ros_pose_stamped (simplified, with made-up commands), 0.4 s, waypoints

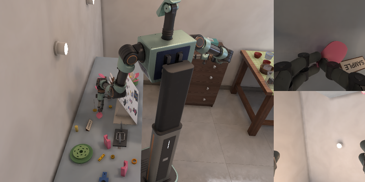R 431 -570 1149, 85 52 -7, -52 85 2, 126, tips 0 -75 146, 12 74 147, -12 74 147. L 333 362 850, -39 25 -89, -75 47 46, 0, tips 0 7 145, 12 -5 146, -12 -6 146. Base. Camera -999 718 2192, 69 -35 -64, -42 -91 5
right_pose: {position: {x: 0.4307, y: -0.5703, z: 1.1486}, orientation: {x: -0.193, y: 0.706, z: 0.192, w: 0.654}}
right_gripper: {position: 0.1261}
right_thumb: {thumb_x: 0.0000, thumb_y: -0.0749, thumb_z: 0.1456}
right_index: {index_x: 0.0115, index_y: 0.0736, index_z: 0.1467}
right_middle: {middle_x: -0.0115, middle_y: 0.0736, middle_z: 0.1467}
left_pose: {position: {x: 0.3331, y: 0.3622, z: 0.8498}, orientation: {x: 0.470, y: -0.850, z: -0.208, w: 0.114}}
left_gripper: {position: 0.0000}
left_thumb: {thumb_x: 0.0000, thumb_y: 0.0072, thumb_z: 0.1448}
left_index: {index_x: 0.0115, index_y: -0.0053, index_z: 0.1456}
left_middle: {middle_x: -0.0115, middle_y: -0.0064, middle_z: 0.1465}
base: {forward: 0.0000, left: 0.0000, turn_left: 0.000}

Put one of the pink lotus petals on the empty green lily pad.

right_pose: {position: {x: 0.4307, y: -0.5702, z: 1.1487}, orientation: {x: -0.194, y: 0.705, z: 0.192, w: 0.654}}
left_pose: {position: {x: 0.3324, y: 0.3630, z: 0.8671}, orientation: {x: 0.469, y: -0.850, z: -0.210, w: 0.118}}
left_thumb: {thumb_x: 0.0000, thumb_y: 0.0009, thumb_z: 0.1420}
left_index: {index_x: 0.0115, index_y: -0.0013, index_z: 0.1439}
left_middle: {middle_x: -0.0115, middle_y: 0.0003, middle_z: 0.1434}
base: {forward: 0.0000, left: 0.0001, turn_left: 0.000}
